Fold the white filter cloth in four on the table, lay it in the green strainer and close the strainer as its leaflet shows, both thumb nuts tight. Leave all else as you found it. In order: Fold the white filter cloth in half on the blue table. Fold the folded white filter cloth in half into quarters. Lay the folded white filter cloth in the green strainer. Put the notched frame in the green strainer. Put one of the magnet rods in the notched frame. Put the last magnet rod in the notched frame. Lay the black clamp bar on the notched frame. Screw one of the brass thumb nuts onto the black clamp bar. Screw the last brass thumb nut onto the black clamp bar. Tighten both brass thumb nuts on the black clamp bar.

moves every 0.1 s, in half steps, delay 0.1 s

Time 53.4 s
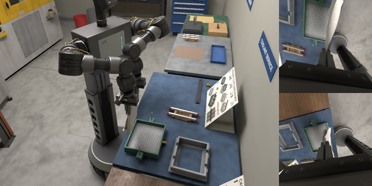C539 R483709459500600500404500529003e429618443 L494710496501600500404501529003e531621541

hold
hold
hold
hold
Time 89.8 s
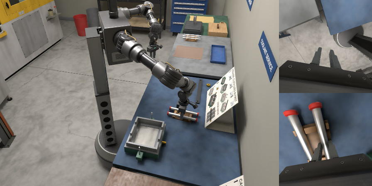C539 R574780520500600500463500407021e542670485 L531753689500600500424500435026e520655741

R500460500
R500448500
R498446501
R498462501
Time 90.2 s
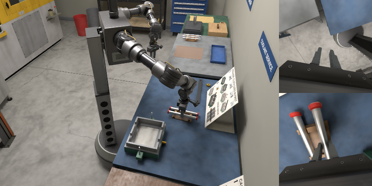C539 R574774519500600500463500407021e541667484 L531753689500600500424500435026e520655741

hold
hold
hold
hold
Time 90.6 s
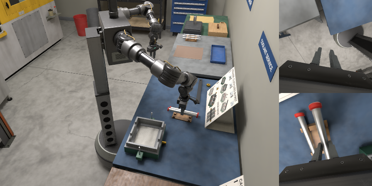C539 R573770519500600500463500407021e540665482 L531753689500600500424500435026e520655741

hold
R497494502
hold
hold
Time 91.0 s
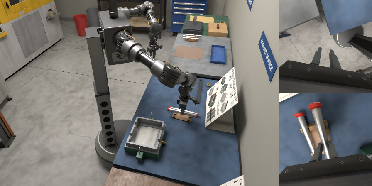C539 R573770520500600500463500407021e540665482 L531753689500600500424500435026e520655741

hold
R486454485
R471414464500498500500
R453406437
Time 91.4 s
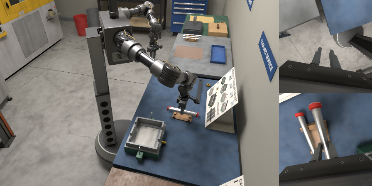C539 R572765518500600500463500407021e539664481 L531753689499600500424500435026e520655741

R435428420500498500500
R430452407500498500500
R427470402500496500500
R427484402
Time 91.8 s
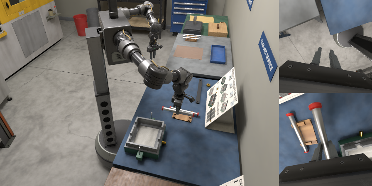C539 R559752501501600500465500406021e520656468 L531753689500600500424500435026e520655741

R422492402500498500500
R418494407500498500500e388492474
R411496411498496501500e390494480
R408496418e392494488
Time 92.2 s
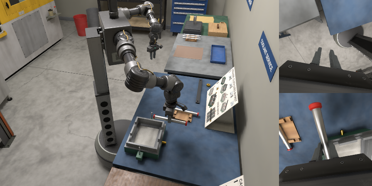C539 R543751481500600500467500406021e497653460 L531753689500600500424500435026e520655741

R402498424500498500500e389490495
R396502432500498500500e388486500
R389506443e392486507
R390512457498498501500e404488511
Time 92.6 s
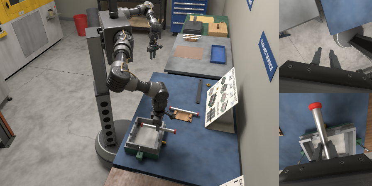C539 R523752466500600500469500405021e474651459 L531753689500600500424500435026e520655741

R396518467500496500500e413492515
R426522482e442498512
R455522492
R485512498
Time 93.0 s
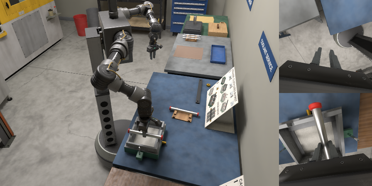C539 R505756460501600500471501404021e456650461 L530753689500600500424500435026e520655741

hold
R501496502
hold
hold
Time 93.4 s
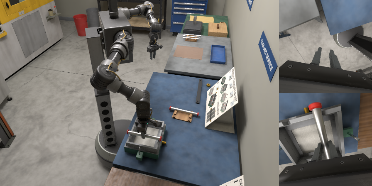C539 R504758460500600500471500404021e455650462 L531753689500600500424500435026e520655741

R499498503
R501502502
R501504502
R501506502
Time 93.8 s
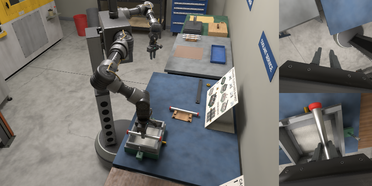C539 R504759460500600500471500404021e456650461 L531753689500600500424500435026e520655741

R501512502
R498520501
R498524501
R498522501498498501500
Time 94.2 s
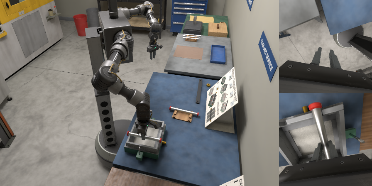C539 R504762460500600500471500404021e457652461 L531753689500600500424500435026e520655741

R501516502
R501510502500500500500
hold
R498498501
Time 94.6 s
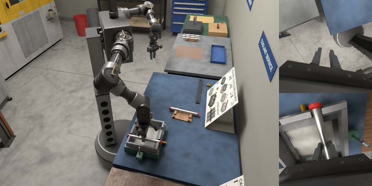C539 R504766460500600500471500404021e459654461 L531753689500600500424500435026e520655741

hold
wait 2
R498500501500500500514
hold
hold
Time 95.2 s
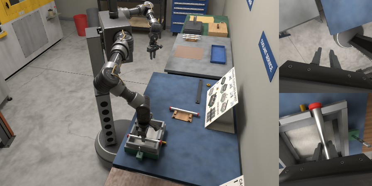C539 R504766460500600500471500404021e459654461 L531753689500600500424500435026e520655741

hold
hold
hold
R501488502e494498501
R501466502e483490503
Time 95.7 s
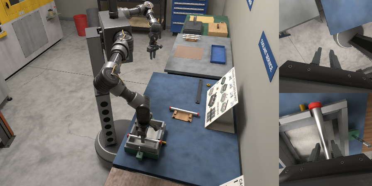C539 R504767460500600500471500404035e459654461 L531753689500600500424500435026e520655741

R500450500e479480504
R497444499e480474505 Le500500500
R520456521e503482501
R555478556500502500500e548502490
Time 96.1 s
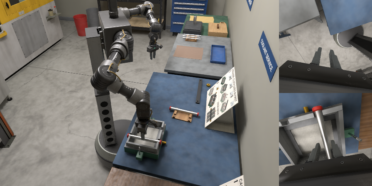C539 R504758460500600500471500404035e456650461 L531753689500600500424500435026e520655741

R586496581e586516483
R597500591500502500500e606518485
R595502592500504500500e618514490
R592500594e630512499
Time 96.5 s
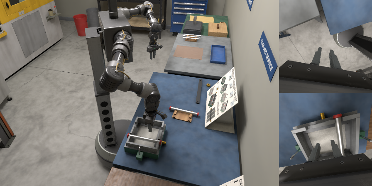C539 R518755474500600500470500405035e469652459 L531753689500600500424500435026e520655741

R589500593500504500500e633514508
R591498592
R594498593500502500500
R593500591500502500500
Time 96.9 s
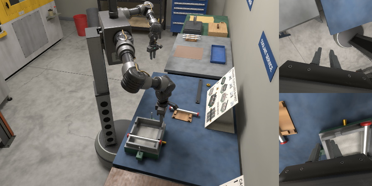C539 R537755493500600499468500405035e496655460 L530753689500600500424500435026e520655741

R593502591500504500500
R591502592
R591504592502504499500e620502567
R590512591
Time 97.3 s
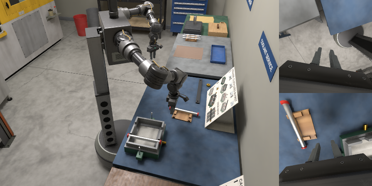C539 R556756511500600499466499406035e524656470 L531753689500600500424500435026e520655741

R588526584500502500500
R579542581500502500500
R562548563500502500500
R537546538
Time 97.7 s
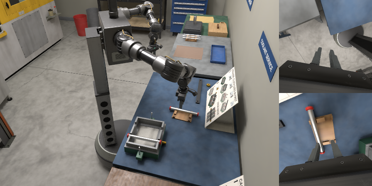C539 R574761529500600499464499407035e545659486 L531753689500600500424500435026e520655741

R515532514
hold
R499502498
hold
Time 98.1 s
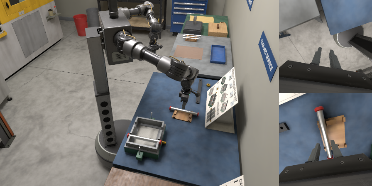C539 R579768534500600499463499407035e551663493 L531753689500600500424500435026e520655741

hold
hold
hold
R499500498
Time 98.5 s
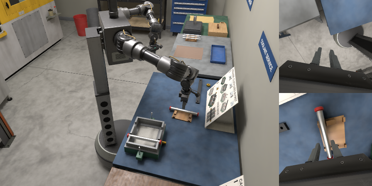C539 R579768534500600499463499407035e551663493 L531753689500600500424500435026e520655741

hold
hold
hold
R502524496500502500500
R504548495502502499500
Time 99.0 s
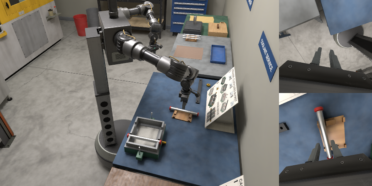C539 R579768534500600499463500407035e551663493 L531753689500600500424500435026e520655741

R502552496
R501542497
R500532500
R498522501
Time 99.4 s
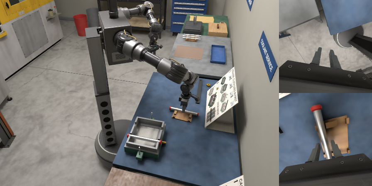C539 R579777533500600500463500407035e551669495 L531753689500600500424500435026e520655741

R501510502
hold
R500500500
R499500498500500500465
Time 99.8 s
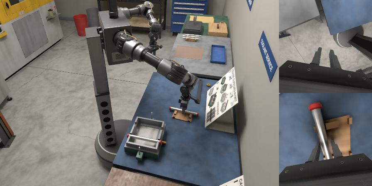C539 R579780533501600500463500407035e551670496 L531753689500600500424500435026e520655741

hold
hold
hold
hold
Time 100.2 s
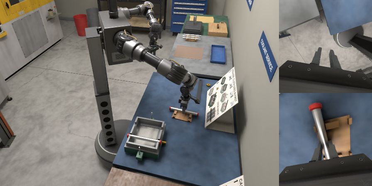C539 R579780533501600500463500407021e551670495 L531753689500600500424500435026e520655741

hold
R498496501
R498480501
R500462500e499474491
R501448502e497468488
R498446501e499468491
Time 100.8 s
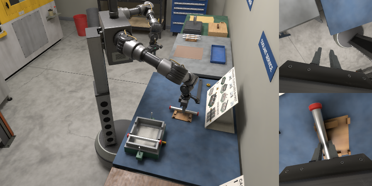C539 R579777533500600500463500407021e551668494 L531753689499600500424500435026e520655741

R498462501e499480494
hold
hold
hold
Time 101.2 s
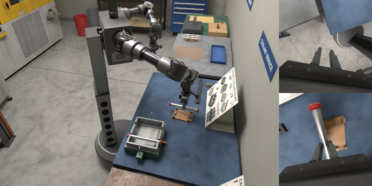C539 R579770533500600500463500407021e551664493 L531753689500600500424500435026e520655741

hold
R485446490
R466400479
R442386458499498498500
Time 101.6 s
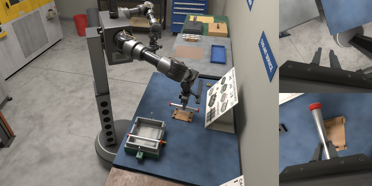C539 R578768533500600500463500407021e550663491 L531753689499600500424500435026e520655741

R418410442500496500500
R404436430500496500500
R395458423
R391478421499496503500
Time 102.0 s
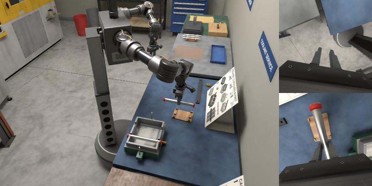C539 R564749522502600500465501406021e533654476 L531753689500600500424500435026e520655741

R390490422
R390498422498496501500
R390500422e349506458
R391506424500496500500e343502469
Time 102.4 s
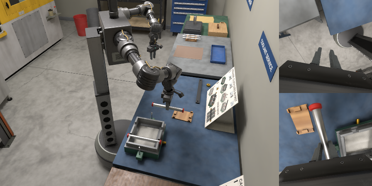C539 R542746506501600500467500406021e507654463 L531753689499600500424500435026e520655741

R392514425e347492483
R396528425e360486496
R410538433498498501500e385494504
R438540456
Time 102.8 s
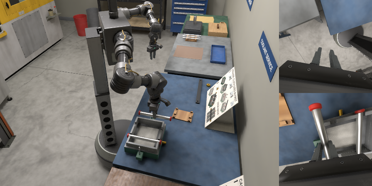C539 R520750490501600500469500405021e476653459 L531753689500600500424500435026e520655741

R467534476500498500500
R489520493
hold
hold
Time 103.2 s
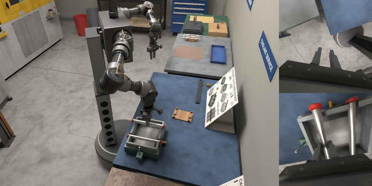C539 R511758484501600500470500404021e466654459 L531753689500600500424500435026e520655741

hold
hold
hold
hold
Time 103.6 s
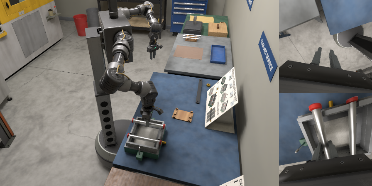C539 R511758484501600500470500404021e466654459 L531753689500600500424500435026e520655741

R501496502
hold
R499496503
hold
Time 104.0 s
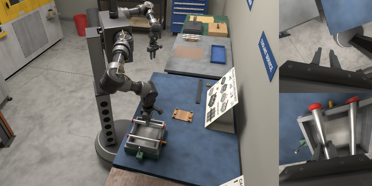C539 R512758484501600500470500404021e466654459 L531753689500600500424500435026e520655741

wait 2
R501498502
R500502500
R498504501
R498504501500498500500
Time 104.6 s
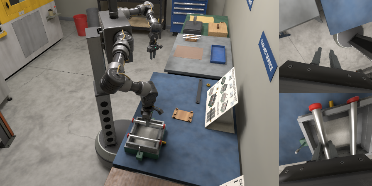C539 R512758484501600500470500404021e467654459 L531753689500600500424500435026e520655741

R501510502
R501520502
R500524500
R498524501
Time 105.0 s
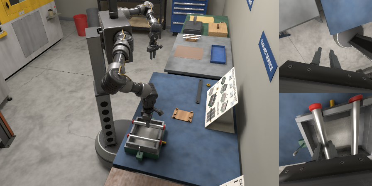C539 R512761484501600500471500404021e469655459 L531753689500600500424500435026e520655741

R498518501
R498512501
hold
hold
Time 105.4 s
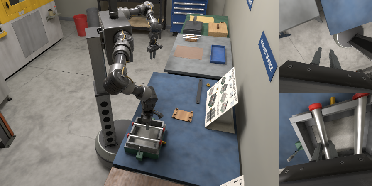C539 R512766484501600500471500404021e471656459 L531753689500600500424500435026e520655741

hold
R498500501498500501514
hold
hold
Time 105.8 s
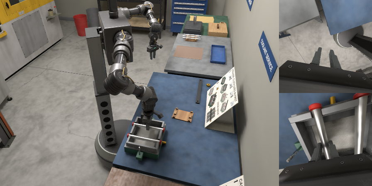C539 R512766484500600499471500404031e472656459 L531753689500600500424500435026e520655741

hold
R500496500
R500478500e481498500
R500458500e471494501
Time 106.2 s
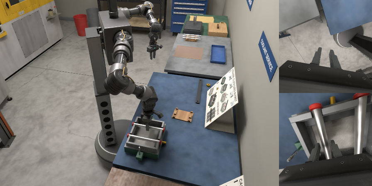C539 R512766484500600499471499404035e472656459 L531753689500600500424500435026e520655741

R498446501
R504448507500502500500
R535466535503516501500
R574488565504530500503
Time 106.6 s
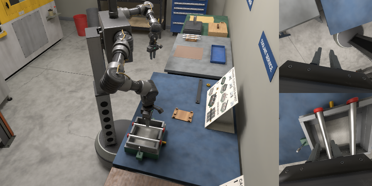C539 R512756485501600500470500405035e467654459 L530753689500600500424500435026e520655741

R596500582504540500500
R598500585505540501500
R597498586507540500500
R592498587506540499500
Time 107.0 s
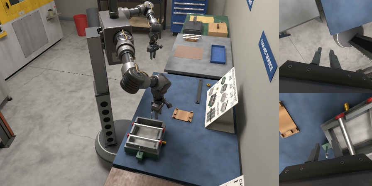C539 R531755501501600503446503416038e491655459 L531753689500600500424500435026e520655741

R589498586506542499500
R594498586507542500503
R596500585505542501500e622494555
R596500585505540501500e613494563
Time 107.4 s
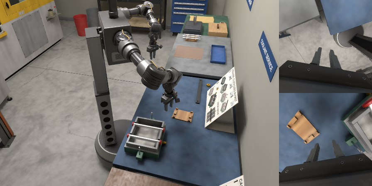C539 R550755519502600507424506436041e518656467 L530753689500600500424500435026e520655741

R596498585505540501500e603494566
R592498587508540502500
R593498584505540501500
R593498584505540501503
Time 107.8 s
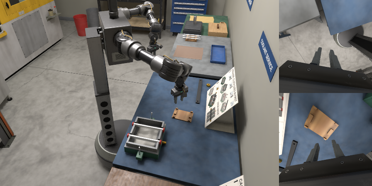C539 R570755536503599510409507460041e540655481 L531753689500600500424500435026e520655741

R594500586507540503500
R596500585508540502500
R593502584508540502500e560508583
R593504584507540503500
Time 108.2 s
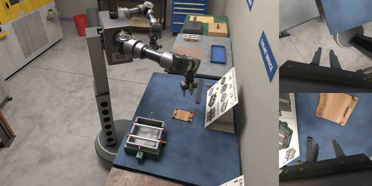C539 R589755554504599513401506488044e555657497 L531753689500600500424500435026e520655741

R593512584507538503500
R589526582507538503500
R581544572507536503500
R569556561507532503500
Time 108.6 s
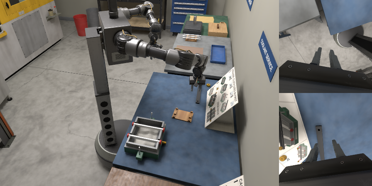C539 R608759571506598517401503516044e566661517 L531753689500600500424500435026e520655741

R546554538504522502500
R522544517503514501500
R507524503
hold
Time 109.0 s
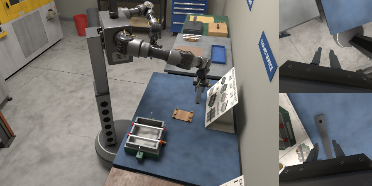C539 R616769578506598519405500530044e569670532 L531753689500600500424500435026e520655741

R501500497
hold
hold
hold
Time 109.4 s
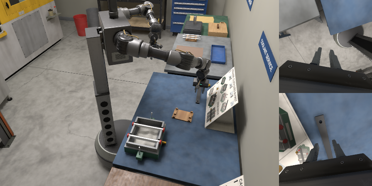C539 R616769578506598519405500530044e569671532 L531753689500600500424500435026e520655741

hold
hold
R499500498
R499500498
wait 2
R509510530
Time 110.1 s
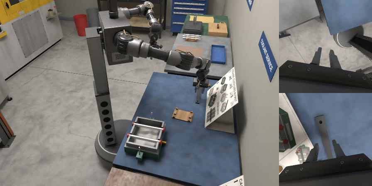C539 R616770577506598519405501530044e569671531 L531753689500600500424500435026e520655741

R519522559
R523530580
R523532577
R523532568
